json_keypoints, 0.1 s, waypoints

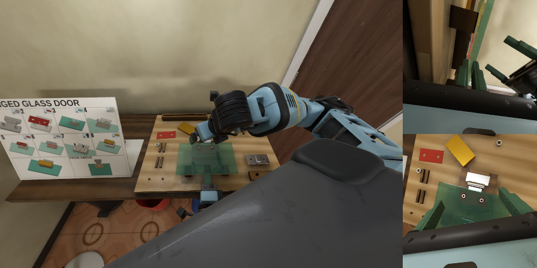R 433 -200 1003, 50 0 -87, -1 -100 0, 110. L 351 -157 920, 89 -45 -1, 1 0 100, 8. Base. Head -27 48. Camera 157 -36 1365, 60 -30 -74, -45 -89 0
{"right": {"points": [372.7, -199.4, 1106.8, 433.0, -134.6, 1002.9, 432.1, -264.6, 1002.7]}, "left": {"points": [243.6, -103.6, 921.4, 351.0, -157.3, 934.0, 350.7, -157.3, 906.2]}, "base": [0.0, 0.0, 0.000], "head": [-0.470, 0.836]}

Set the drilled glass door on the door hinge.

{"right": {"points": [372.4, -199.2, 1107.0, 432.8, -134.4, 1003.1, 431.9, -264.4, 1002.9]}, "left": {"points": [243.9, -102.3, 921.9, 350.8, -157.0, 943.6, 350.7, -157.0, 899.8]}, "base": [-0.1, 0.2, 0.001], "head": [-0.468, 0.836]}
